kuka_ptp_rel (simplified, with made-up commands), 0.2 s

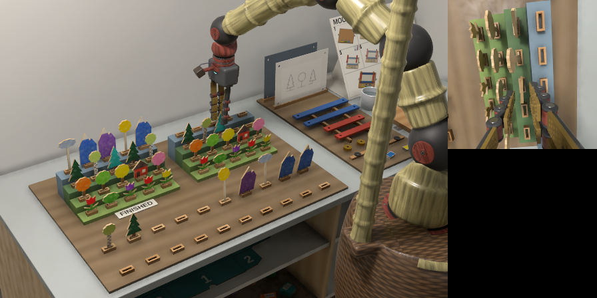R joints -28 33 24 71 0 51 102, 637 328 137, 0 0 -100, 96 28 0, 24. Torso joints 258. Base. Camera -1031 849 1155, 80 -26 -55, -28 -96 4

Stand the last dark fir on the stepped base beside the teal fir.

PTP_REL {A1 -0.27, A2 -1.20, A3 -0.93, A4 -0.08, A5 -0.03, A6 2.20, A7 -0.54}
GRIP(37.0)
